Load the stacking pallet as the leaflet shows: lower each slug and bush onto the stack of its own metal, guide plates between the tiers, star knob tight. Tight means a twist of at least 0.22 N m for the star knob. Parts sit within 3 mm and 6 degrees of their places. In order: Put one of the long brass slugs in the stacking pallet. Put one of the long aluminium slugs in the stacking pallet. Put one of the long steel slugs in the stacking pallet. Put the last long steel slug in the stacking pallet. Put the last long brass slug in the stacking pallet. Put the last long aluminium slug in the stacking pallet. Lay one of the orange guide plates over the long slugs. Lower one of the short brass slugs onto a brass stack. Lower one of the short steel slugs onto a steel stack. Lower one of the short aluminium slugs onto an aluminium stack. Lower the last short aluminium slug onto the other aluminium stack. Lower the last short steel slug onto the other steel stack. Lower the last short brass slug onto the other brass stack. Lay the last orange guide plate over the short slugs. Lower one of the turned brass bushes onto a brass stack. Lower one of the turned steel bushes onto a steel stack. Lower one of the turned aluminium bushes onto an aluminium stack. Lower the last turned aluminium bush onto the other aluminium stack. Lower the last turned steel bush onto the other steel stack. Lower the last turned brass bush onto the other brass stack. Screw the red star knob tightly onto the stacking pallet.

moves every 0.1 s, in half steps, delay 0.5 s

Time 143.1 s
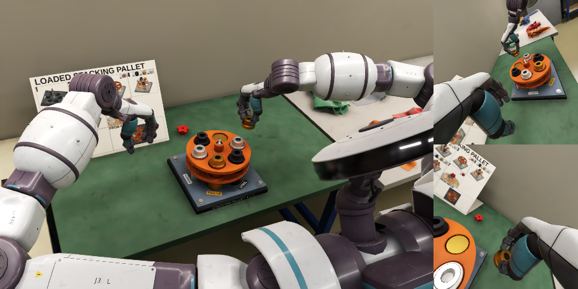C540 R538693520500600500454500589025t522534653i534578654m508582655e666633491 L453685465501600501446501416047t522475653i534409654m509408655e416661339

R461518469
R478518483t502531489
R491514492
R498510499
R500506500
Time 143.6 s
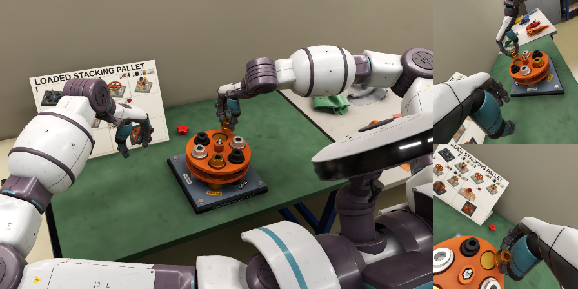C540 R521689507501600500454500589025t522534653i534578654m508582655e650627493 L451687465501600500446501416047t522475653i534409654m509408655e416661338

hold
hold
hold
hold
R503500502
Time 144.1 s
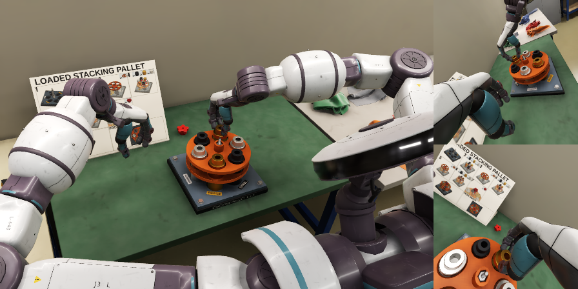C540 R517694504501600500454500589025t522534653i534578654m508582655e644628494 L452686465501600500446501416047t522475653i534409654m509408655e416661338

R503502502
R502504501
R500506500
R501508498
R501508498t501531489m500483493
R500506500
R500506500
